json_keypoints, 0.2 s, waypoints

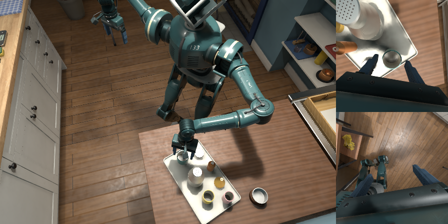R 261 -324 1186, 0 0 -100, 0 -100 0, 110. L 501 267 930, 17 6 -98, 34 -94 0, 73. Base. Camera 825 452 1918, -41 -33 -85, -60 80 -3
{"right": {"points": [261.2, -324.2, 1305.7, 261.3, -259.1, 1185.7, 261.3, -389.1, 1185.7]}, "left": {"points": [480.6, 259.6, 1048.0, 516.7, 223.3, 929.9, 485.4, 310.9, 930.1]}, "base": [0.0, 0.0, 0.000]}

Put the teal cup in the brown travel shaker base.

{"right": {"points": [261.4, -324.1, 1305.7, 261.4, -259.0, 1185.7, 261.5, -389.0, 1185.6]}, "left": {"points": [480.6, 258.1, 1031.0, 516.6, 221.9, 912.9, 485.3, 309.5, 913.1]}, "base": [-0.1, 0.0, 0.000]}
